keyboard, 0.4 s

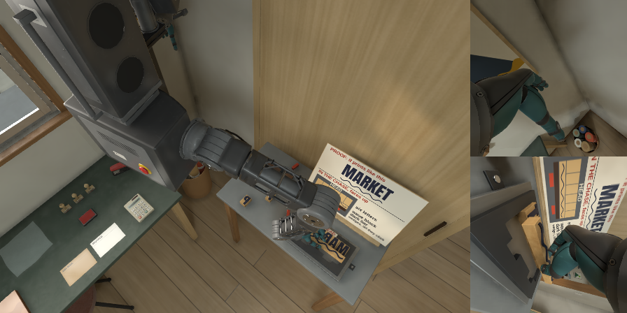R 286 1230 334, 59 62 -52, 67 -1 75, 9, tips 16 30 124, 17 63 125, 7 45 63, -11 44 55. L -341 773 1117, 2 100 1, 51 0 -86, 96, tips 15 12 123, 21 -106 124, 4 -106 125, -13 -107 122. Base. Camera 1300, -5 84 54, 100 6 0

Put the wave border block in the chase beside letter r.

R> f20 s2 i1 l2 x9
